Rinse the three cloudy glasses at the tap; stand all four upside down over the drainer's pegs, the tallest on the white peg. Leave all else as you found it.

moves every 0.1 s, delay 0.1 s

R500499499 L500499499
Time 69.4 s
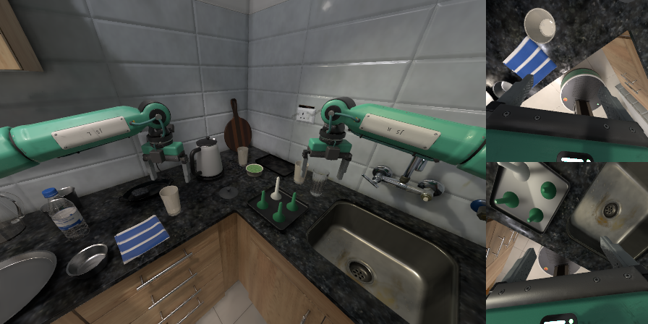C528 R566576366501600499599499489110e627534296 L440578364501600500599499490110e370535303

R500497499 L500497499
R500492499e499494502 L500492499e502494502
R500486498e499487502 L501486498e502486502
R501480498e499481501 L501480498e502480502
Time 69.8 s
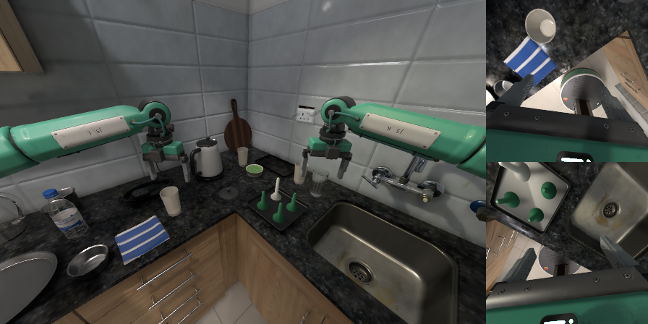C528 R566576366501600499599499489110e627535296 L440578364501600500599499490110e370536303

R501476498e498479502 L500475498e502479502
R500472499e497477502 L500471499e502477502
R500475499e498479502 L500475499e502478502
R500477499e498480502 L500477499e502478502
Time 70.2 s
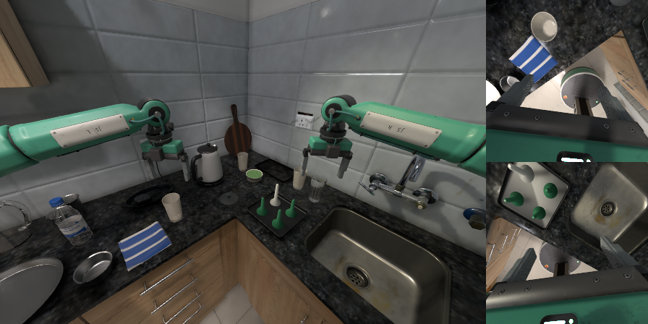C528 R566574366501600499599499489110e627535296 L440576364501600500599499490110e370536303

R501478499e498480502 L501478499e502479502
R501478499e498480502 L501478499e502480502
R500479498e498480502 L501479498e502480502
R500480498e499481502 L500480498e502481502
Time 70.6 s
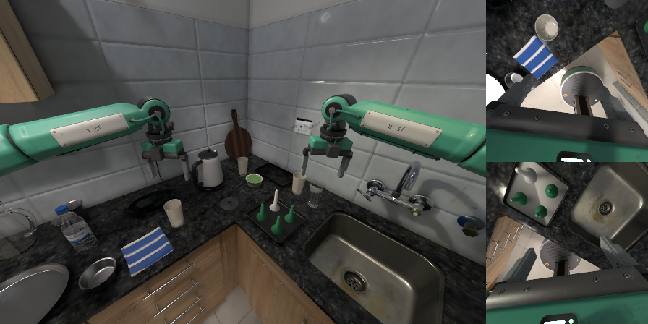C528 R566574366501600499599499489110e627535296 L440576364501600500599499490110e370536303

R500479498e499481502 L500479499e502480502
R501479499e499481502 L500479499e502480502
R501479499e498481502 L501480499e502480502
R500480499e498481502 L501480498e502481502
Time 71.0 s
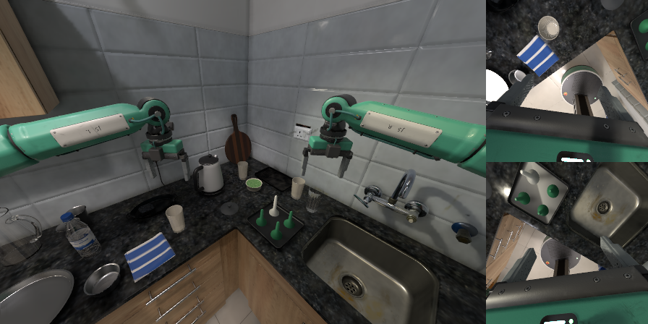C528 R566574366501600499599499489110e627535296 L440577364501600500599499490110e370536303

R500483498e499482502 L500482498e501482502
R500488498e500486502 L500488499e501485502
hold
hold
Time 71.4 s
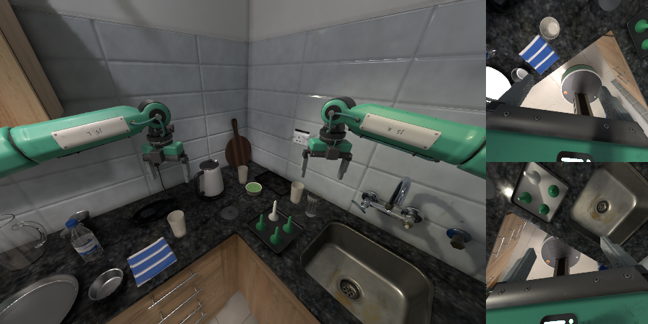C528 R566576366501600499599499489110e627535296 L440579364501600500599499490110e370536303

hold
hold
hold
R498501499500503502500 L502498498499497498500
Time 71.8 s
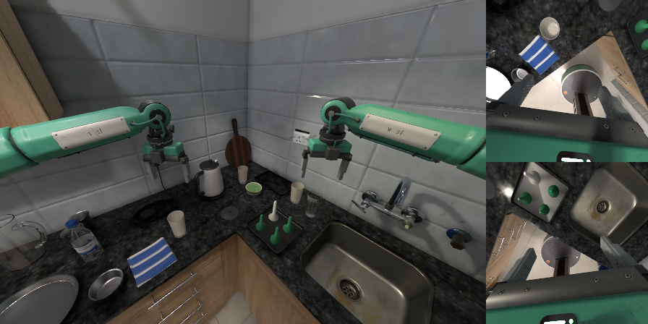C528 R566576366501600499599499489110e627534296 L440579364501600500599499490110e370535303

R496504499499508505500 L504499500497493495500
R492510500497516509500 L508502503495486490500
R488515502495522512500 L512503504492480486500
R485519503494528515500 L514503506490475482500
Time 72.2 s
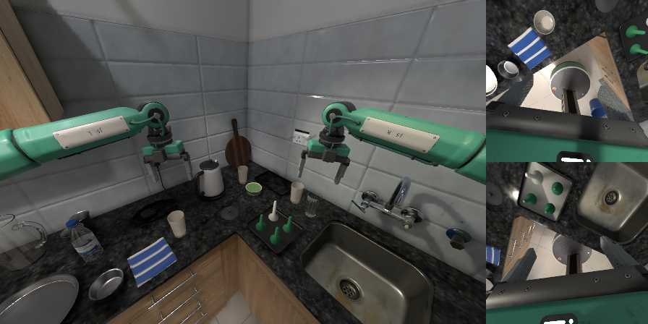C528 R563579366491600497596508473110e628537296 L442579365512599495599489505110e369537303

R483521503493532518500 L516502508489471480500
R482521503493533519500e511521496 L517502508489470479500e493513496
R482521504493533519500e511520494 L517502508488470479500e492513495
R483518505493533519500 L515500509488470479500e491515494
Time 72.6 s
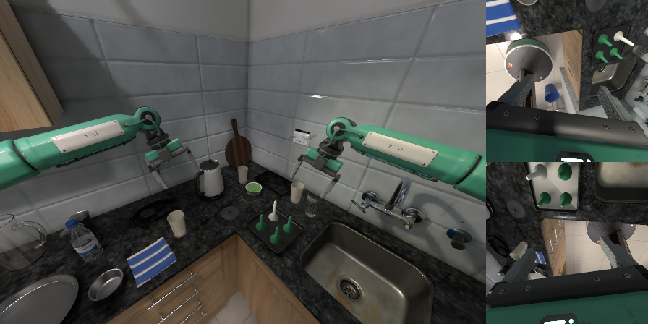C528 R556589368464593497568524431110e632545295 L449581369544590491580466549110e367542302

R484515508492532519500 L514498511487470479500e491516494
R486509511490531520500 L511495512486471479500e491515493
R488504512488530521500 L508493513484472478500e491514492
R490499514487529522500 L505490513483473478500
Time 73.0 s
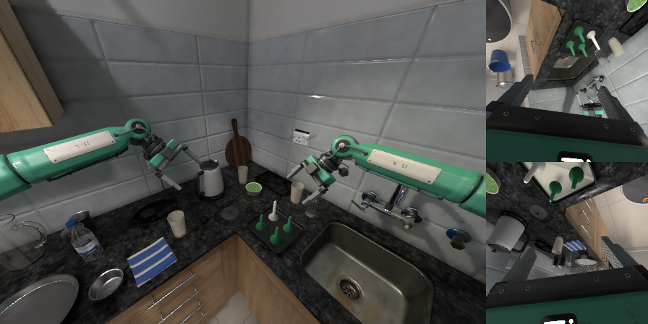C528 R549595373440580508520525405110e637553292 L454580374571570500538461584110e362549298

R491494516487528523500 L503487514483474478500
R493491519486527524500 L501485515482474478500
R495489520485526524500 L500484515481474478500
R496488520484526525500 L500484513481475478500
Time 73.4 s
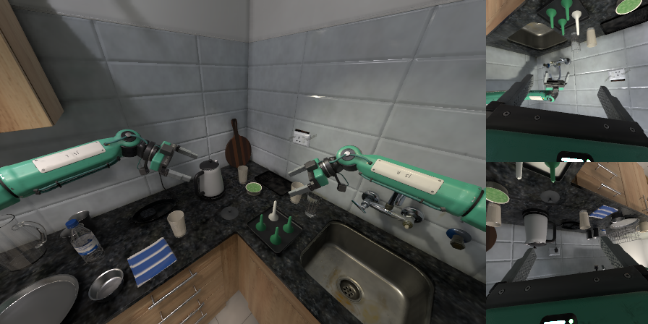C528 R545593381422559522474502403110e639560290 L455575381588545517491482598110e358554293

R496486520485526525500 L501485509480476478500
R499483521485525525500 L501485504479477477500e492502487
R501478521486523526500 L503486499479478476500
R504473522486521528500 L505486493479479476500
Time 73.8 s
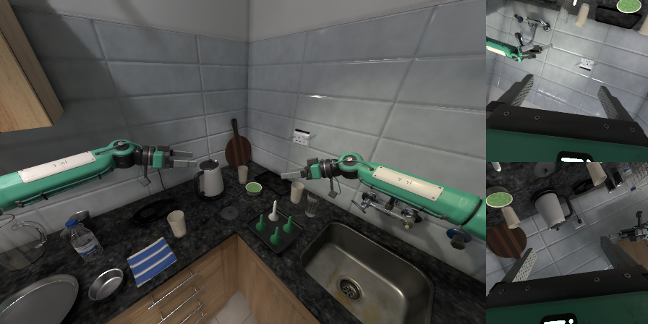C528 R544587389417539539448470420110e641565288 L455569385590526536460515590110e354556287

R507468522487519530500 L506487489478480475500
R510464523488518531500 L505491487478481475500
R513461523488517532500 L504496486478482475500
R514459523489516532500 L501504489477483475500
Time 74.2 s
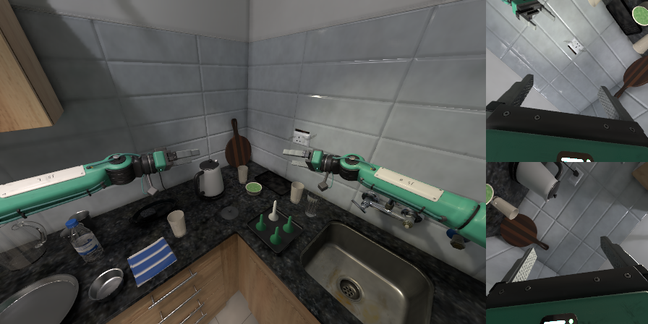C528 R546574400420514558449432446110e641569288 L456564382582508557450559563110e350557280

R514458523489516533500 L498512492476484475500
R514460521489516533500 L494522496475485475500
R514463518489515533500 L491529499475485475500
R514467511488513534500 L490535501475485476500
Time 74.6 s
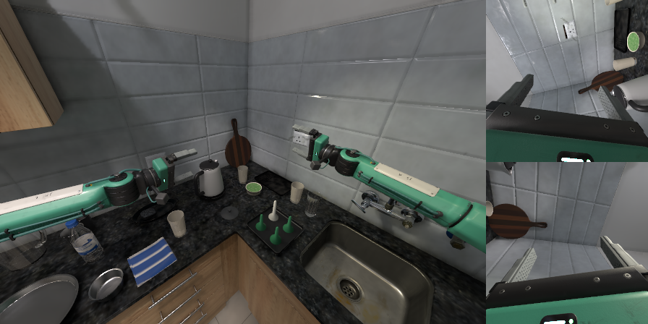C528 R553555411438488578484405473110e639572290 L455572379565504576471594520110e348563277

R514471504488511535500 L489538502475486476500
R513477496489509535500 L488538501475486475500
R511483490490507535500 L486539500476487475500
R508491481492505535500 L484541499478488476500e501512498
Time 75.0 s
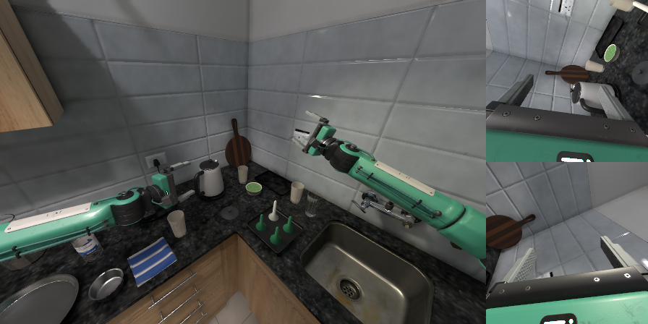C528 R558545413458478588526404489110e637577292 L450586379552511585503599485110e348571276

R504497473494503535500e485554496 L481541498480488476500e499509495
R501504467496501535500e480562493 L478542496481488476500
R499509464498500534500e476563490 L476542495482488476500
R497511464501499529500 L475542494484488476500
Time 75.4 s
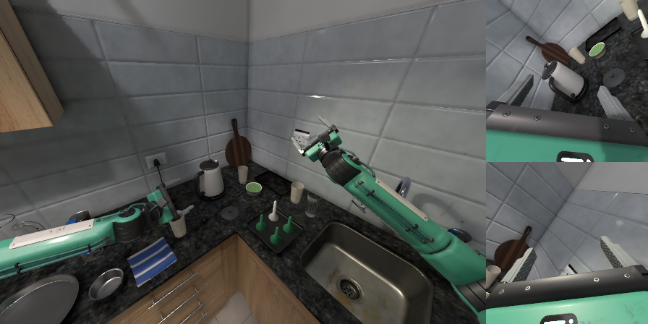C528 R560545401478471593575434497110e631598289 L441607378541521589547578460110e347575273

R496512466502499524500 L475542494484489476500
R497511473502499518500 L475543493484489476500
R497508480502499513500 L475543494484489476500
R498505488502500507500 L476542494485489476500
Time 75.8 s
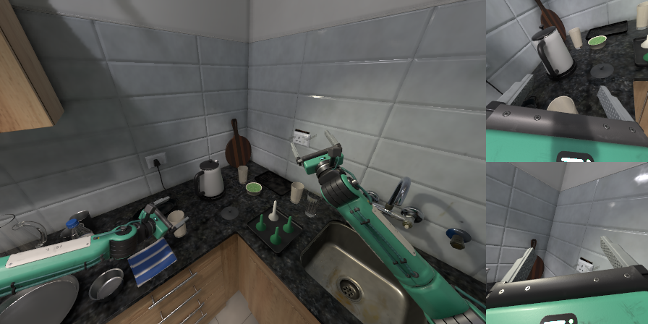C528 R559550389487464593593462498110e622620284 L430626376535528589577545456110e346579268

R499502494501500503500 L477540494485489477500
L480534494487491481500
R501499498 L485526495490493485500
L490518496493495490500e501502501
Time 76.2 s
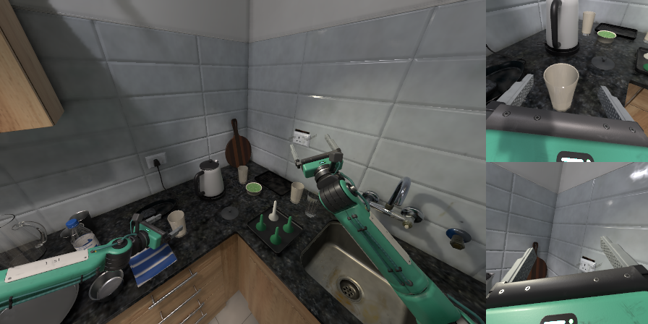C528 R558551387489463592594467498110e618625282 L420642374532535588592510463110e346582264

L494511497496497494500
L498503498498498497500
L500501498
hold
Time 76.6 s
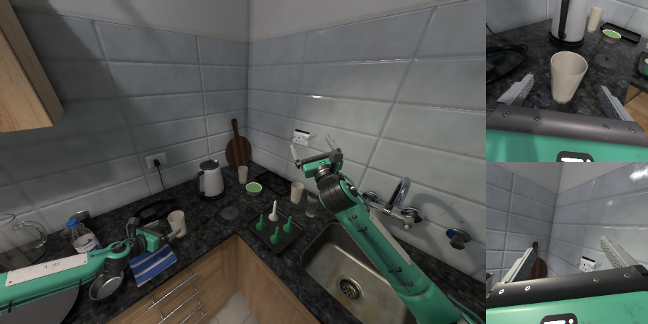C528 R558551387489463592594467498110e618625281 L418646373531537587594500467110e346583264

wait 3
R502498498 L501498498
R502498497 L502497498
hold
hold
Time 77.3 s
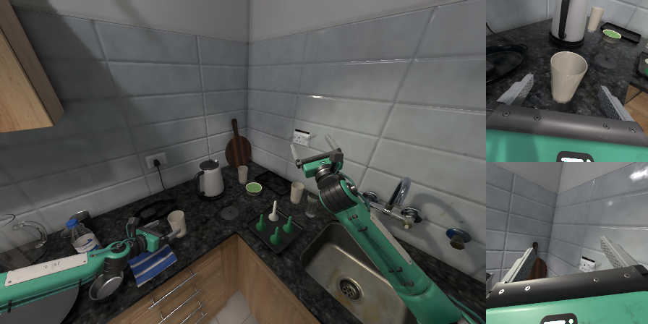C528 R558551387489463592594467498110e618625281 L418646373531537587594500467110e346583264

hold
L502500502
L503502506
L506505512
L508508518
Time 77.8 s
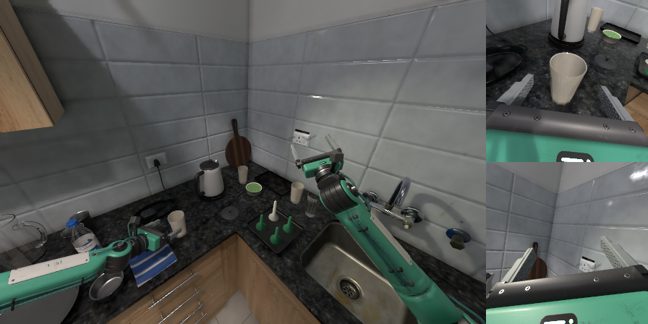C528 R558551386489463592594467498110e618625281 L419646375531537587594500467110e346584265

L509510524
L510511526
L510509523
L508506518501500500460
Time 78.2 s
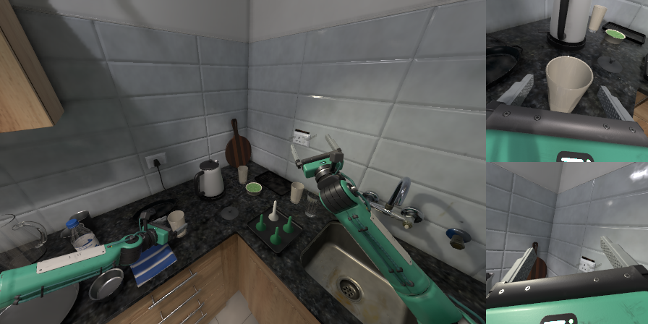C528 R558551386489463592594467498110e618625281 L422651384531537587594500467110e351591272

L504504510501500500460
L502502504500500500460
L501499501500500500473
hold
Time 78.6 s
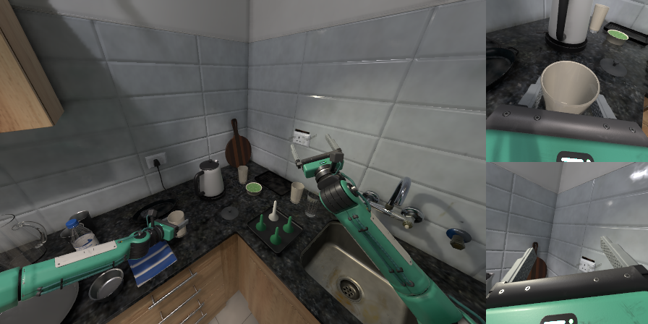C528 R558551386489463592594467498110e618625281 L424654390531537588594500466070e354595276

hold
L501497499
L501491499
L502482499
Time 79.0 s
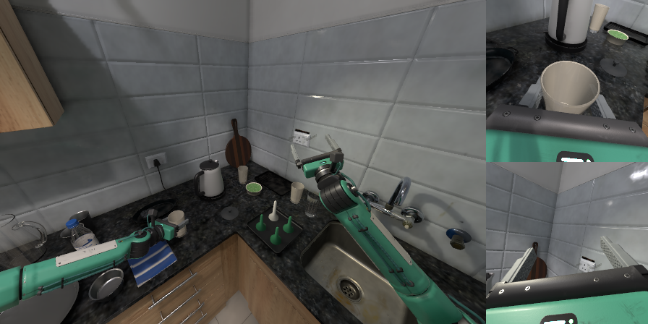C528 R558551386489463592594467498110e618625281 L424654390531537587594500466069e354595276

L507473498
L515466496
L527463496500499500500e502485514
L536464495e507491519
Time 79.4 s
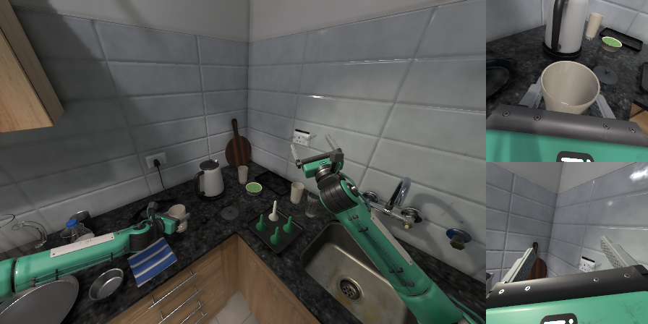C528 R558551386489463592594467498110e619625281 L428642390531537588594500467069e353590277

L542466495e510495522
L544469494
L539473495501499500500
L531479495
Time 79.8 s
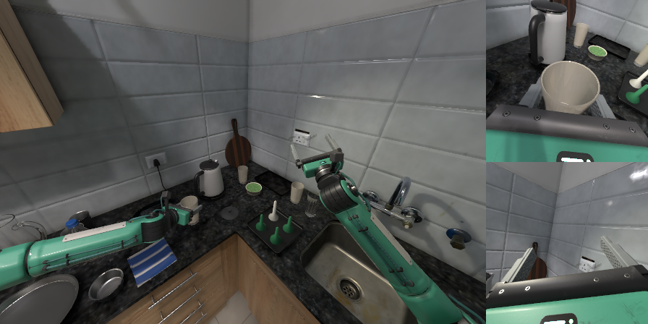C528 R558551386489463592594467498110e618625281 L446629388530537588595500468069e356587285

L521485496
L513490498
hold
L502497499
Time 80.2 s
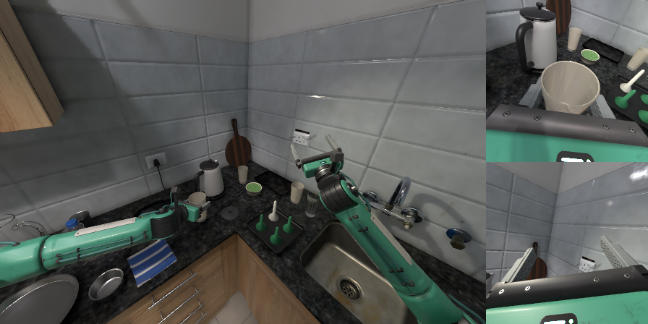C528 R558551386489463592594467498110e618625281 L454623387529537588595500468069e359588291

hold
hold
B502501497
B508505487
B516511472
